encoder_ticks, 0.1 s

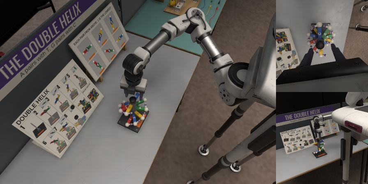R joints 40 111 -85 115 -69 85 153, 643 154 996, 0 1 -100, -98 -21 0, 59. Torso joints 623. Base. Camera 386 610 1803, 26 -50 -83, -89 -45 0
2500,3306,1083,3358,1261,3021,3793,59,623,0,0,2048

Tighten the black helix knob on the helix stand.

2525,3333,1156,3400,1314,3053,3835,59,623,0,0,2048
